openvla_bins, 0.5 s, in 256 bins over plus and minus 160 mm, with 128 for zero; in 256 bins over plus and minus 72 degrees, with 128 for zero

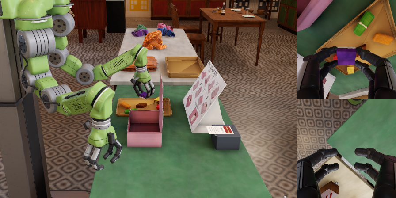R -153 224 1108, -1 92 39, 65 -29 71, 34, tips 18 -25 131, 18 25 130, -18 25 131, -18 -25 131. L -22 -27 1811, 11 85 52, -78 -25 57, 38, tips 19 27 146, 18 -27 147, -18 -27 146, -18 27 146. Base. Camera 797, 1 -92 -39

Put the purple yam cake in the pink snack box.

128 128 128 128 128 128 68 128 128 128 128 128 128 128 128 128 128 128 128 141 168 32 127 172 147 48 128 128 128 128 128 128 128 128 128 128 128 128 128 128 128
